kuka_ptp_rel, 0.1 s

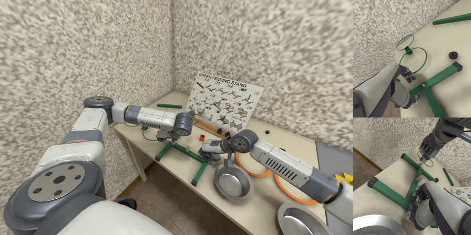R joints 72 12 -88 88 85 -53 -21, 472 129 878, 0 0 -100, -3 100 0, 0, tips 18 35 106, 19 56 108, 7 43 70, -10 41 62, -21 40 56. L joints 74 60 -88 123 57 -116 152, 435 338 905, 6 0 -100, 2 -100 0, 38, tips 15 -20 124, 24 -73 125, 7 -74 125, -10 -40 66, -22 -39 59. Torso joints 690. Base. Head 36 39. Camera 119 51 1413, 62 46 -63, 59 -80 0

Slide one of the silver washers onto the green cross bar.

R: PTP_REL {A1 -0.31, A2 -0.04, A3 -0.11, A4 -0.19, A5 -0.17, A6 0.20, A7 -0.19}
L: GRIP(38.2)
